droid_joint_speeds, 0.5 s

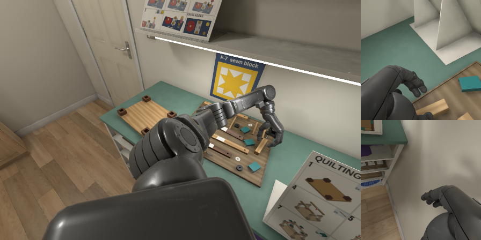R joints 119 101 -112 137 -106 82 -133, 278 -376 204, -25 4 -97, 95 -16 -26, 96, tips 15 -12 123, 21 106 124, 4 106 125, -13 107 122, -28 104 102. L joints 47 45 -21 46 87 -95 -62, 476 423 73, -27 -20 -94, -59 81 0, 34, tips 15 -22 124, 24 -71 125, 7 -72 125, -10 -40 66, -22 -40 59. Torso joints 366. Base. Head 79 44. Camera 8 81 622, 13 71 -69, 98 -19 0

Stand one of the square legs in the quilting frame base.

[0.00, 0.00, 0.00, 0.00, 0.00, 0.00, 0.00, 0.00, 0.000, 0.000, 0.000, 0.000, 0.000, 0.000, 0.000, 0.000, 0.000, 0.000, 0.000, 0.000, 0.000, 0.000, 0.000, 0.11, -0.06, -0.05, -0.25, -0.06, 0.00, -0.15, 0.65, 0.000, 0.000, 0.000, 0.000, 0.000, 0.000, 0.000, 0.000, 0.000, 0.000, 0.000, 0.000, 0.000, 0.000, 0.000, 0.000, 0.000, 0.000, 0.000, 0.00, 0.00]
